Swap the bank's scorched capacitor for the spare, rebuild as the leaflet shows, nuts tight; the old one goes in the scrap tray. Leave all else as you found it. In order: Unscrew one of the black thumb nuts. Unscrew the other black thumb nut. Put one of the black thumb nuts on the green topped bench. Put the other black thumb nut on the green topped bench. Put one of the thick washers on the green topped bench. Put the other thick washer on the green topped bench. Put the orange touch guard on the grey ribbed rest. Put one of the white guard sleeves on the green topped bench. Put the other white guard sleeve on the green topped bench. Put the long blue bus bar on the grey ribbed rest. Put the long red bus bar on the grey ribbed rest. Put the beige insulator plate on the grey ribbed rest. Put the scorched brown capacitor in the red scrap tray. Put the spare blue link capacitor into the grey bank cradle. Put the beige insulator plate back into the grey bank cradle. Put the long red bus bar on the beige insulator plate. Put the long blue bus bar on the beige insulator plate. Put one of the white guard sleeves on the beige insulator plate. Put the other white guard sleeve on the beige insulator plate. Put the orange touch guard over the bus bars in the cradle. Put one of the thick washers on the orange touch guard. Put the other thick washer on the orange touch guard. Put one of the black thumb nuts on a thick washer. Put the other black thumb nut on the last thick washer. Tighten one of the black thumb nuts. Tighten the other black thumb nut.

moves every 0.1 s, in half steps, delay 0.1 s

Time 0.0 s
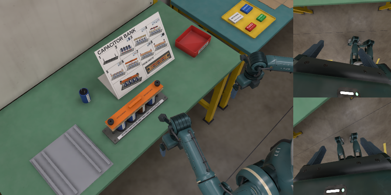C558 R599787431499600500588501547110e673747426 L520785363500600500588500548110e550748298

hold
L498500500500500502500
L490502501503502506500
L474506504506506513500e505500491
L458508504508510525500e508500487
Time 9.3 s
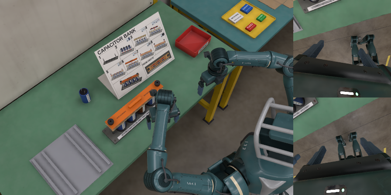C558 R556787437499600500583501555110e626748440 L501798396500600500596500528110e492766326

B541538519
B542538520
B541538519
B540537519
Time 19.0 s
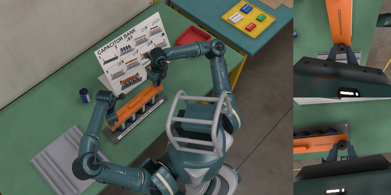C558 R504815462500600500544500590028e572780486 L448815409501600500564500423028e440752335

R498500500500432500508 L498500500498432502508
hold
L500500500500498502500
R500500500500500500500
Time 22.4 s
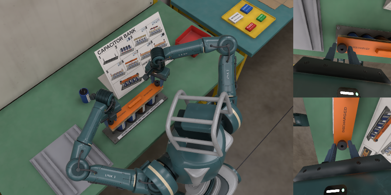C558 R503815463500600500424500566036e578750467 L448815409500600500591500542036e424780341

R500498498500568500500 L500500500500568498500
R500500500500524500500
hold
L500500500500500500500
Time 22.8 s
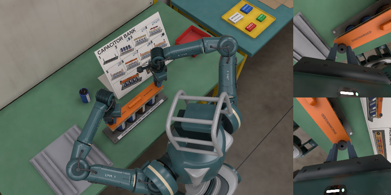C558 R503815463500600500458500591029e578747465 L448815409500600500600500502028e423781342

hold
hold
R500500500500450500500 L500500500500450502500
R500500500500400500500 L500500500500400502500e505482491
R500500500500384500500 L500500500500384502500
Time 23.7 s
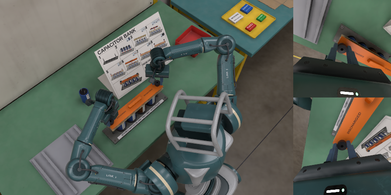C558 R503815463500600501401500487029e578758474 L448815409500600500528500596028e425775339

R500500500498382500500 L502500502500384502500
R500500500498382500500 L502500502500384502500
R500500500498384500500e496526517 L502500502500382502500e511476494
R500500500498384500500 L503500504502382502500
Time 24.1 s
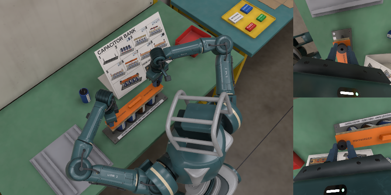C558 R503815463500600501448501415029e577763479 L448815409500600499443501582028e427770338

R500500500498382500500 L501500504503384504500
R500500500498382500500e496524513 L501500504503384504500e516474496
R500500500496384499500 L501500504503382504500
R500500500496384499500 L501500504503382504500
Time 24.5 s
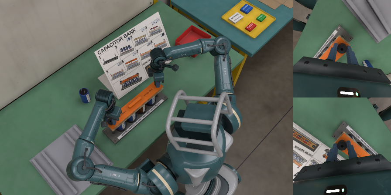C558 R503815462500600501533501406029e576769482 L448815409501600499400501507028e430765337

R500500500498382498500e494522511 L499500504503384504500e518472497
R500500500498382498500 L499500504501384506500
R500500500498384498500 L499500504501382506500
R500500500498384498500e493518507 L499500504501382504500e524468500
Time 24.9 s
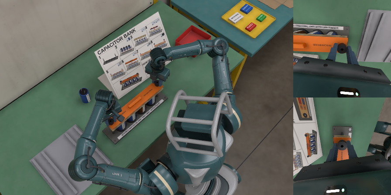C558 R503814462499600501594501467029e574774484 L449815409501600500432501427028e434760336

R500500500498382498500 L497500505501384504500
R500500500498382498500 L496500503499384504500
R500500500498382498500e493518507 L496500503499382504500e513484504
R500500500500382498500 L496500503499382504500e507492503
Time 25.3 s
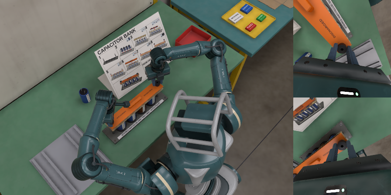C558 R503814462499600500585501553029e573779486 L449815409501600500514500401028e438755335

R500500500500384498500e500498500 L496500501499384504500e507492503
R500500500500384498500 L496500501499382504500
R500500500500390500510e496510503 L498500500501390504510
R500500500500432500508 L498500500501432504508
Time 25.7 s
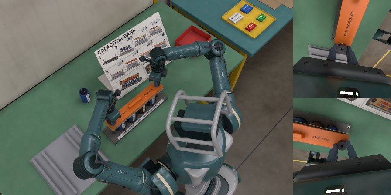C558 R503814462499600500515500599030e572780486 L448815410501600500585499447030e441752336

R500500500500476498500
hold
L500500500500500500500
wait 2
R500500500500550500500 L500500500500550498500
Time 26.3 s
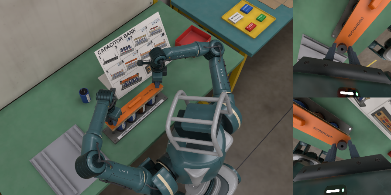C558 R504814462500600500504500600037e572780486 L448815410500600500590500456036e442751336

R500500500500600500500e509482495 L500500500498600498500
R500500500500616500500 L498502500500616498500
R500500500502616500500 L500500500500616498500
R500500500502618500500e509478493 L500500500500616498500e480524503
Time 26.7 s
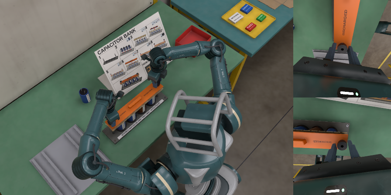C558 R504814462500600500568500574037e573777485 L448815409501600500540500408036e436758336

R500500500502618500500 L500500500500616498500
R500500500500616500500 L500500500500618500500
R500500500500616502500e509478491 L500502500498618500500
R500500500502618500500 L500500500498616498500
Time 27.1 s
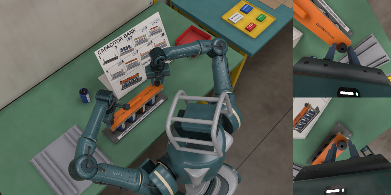C558 R503815462500600500600500494037e575772483 L448815409500600500454500411036e431763337

R500500500502618500500 L500500500500616498500e486522504
R500500500500616500500 L498500500500616498500
R500500500500616500500e508474485 L500500500500618498500
R500500500502618500500 L500500500498618498500
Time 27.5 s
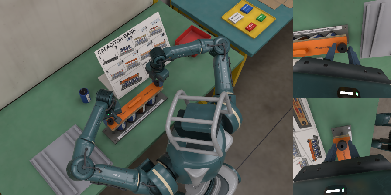C558 R503814462500600500558500418037e576767480 L448815409500600500402500480036e428769338

R500498500502618500500 L500500500498616498500e491518505
R500498500500616500500 L500500500500616498500
R500500500502616500500e505472481 L500500500500618498500
R500500500502618500500 L500502500500618498500
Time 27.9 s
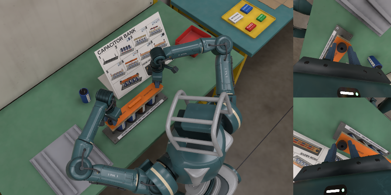C558 R503814463500600500472500404037e577761477 L448815409500600500423500564036e426773339

R500500500502618500500 L500500500498616498500e493516507
R500500500500616500500 L500500500498616498500
R500500500500616500500e502468475 L500500500500616498500
R500500500502616500500 L500502500500616498500
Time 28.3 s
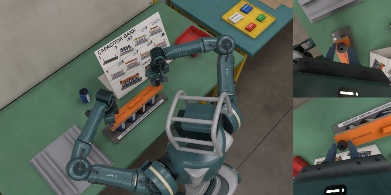C558 R503814463500600500408500461037e578755472 L448815409500600500502500600036e424778341

R500500500502618500500e499478480 L500500500500618500500e495516507
R500500500500618500500e498490488 L500500500500618500500
R500500500500616500500e499496496 L500500500498616498500e502498500
R500500500500616498500 L500500500498616498500
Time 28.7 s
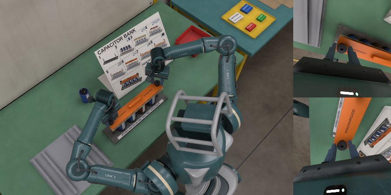C558 R503814463499600500412500548037e578751469 L448815409500600500579500561036e424780341

R500500500502608498464 L500498500500610498463e499506504
R500498500502568500500 L500502500500568500500
R500498500500524500500 L500500500500522500500
hold
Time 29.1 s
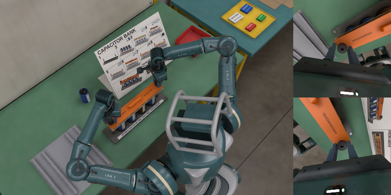C558 R503815463500600500457500591029e577748465 L448815409500600500600500503036e423781342

L500500500500500500500
hold
hold
hold
